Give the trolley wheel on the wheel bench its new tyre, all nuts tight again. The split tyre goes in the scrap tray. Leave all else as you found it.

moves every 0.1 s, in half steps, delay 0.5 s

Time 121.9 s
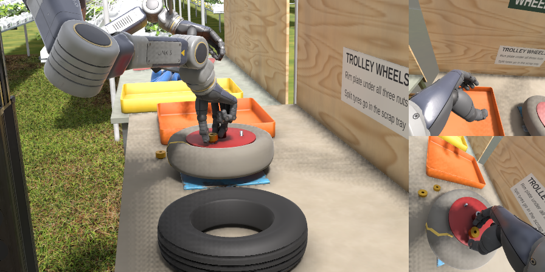C517 R502580537499600501559500581036t515521624i523572625m506572626r490540566l478539559e452522446 L501549640530573439408506462064t515492624i521414625m504414625r488413622l472411609e397553643

R498502496497478501500t503525491i498488496m499489495r500500497l501501497
R500500496497438501500t503527490i498488496m499489495
R502498497500416500500t501524492m500490496r500500497
R502498497500408500500t501526490i499487495m500489495r500500497l501500498
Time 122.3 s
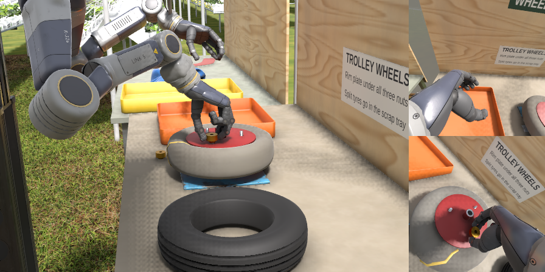C517 R501580537500600501593500536024t514527625i523566626m507566626r490540566l478539559e440542457 L501548641530573439408506462064t515492624i521414625m504414625r488413622l472411609e396553642

R501498498500414500500t501529489i498485495m500488495l501501498
R500498500503420499500t501529488r500500497l500501498
R500498500503422499500r500500497l500500498
R500498500501422498500l500500498e546470513
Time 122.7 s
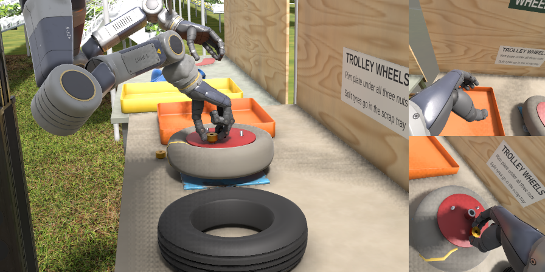C517 R501581537499600500586501551019t516529624i523563625m506564625r490540563l479540557e442540456 L501549641530573439408506462064t515492624i521414625m504414625r488413622l472411609e397553643

R499498502501420498500r500501497l500501498
R499498502502416501500
R499500502502402501500
R500500500502386501500t500529488i498485494r499501499l500501499e579492575
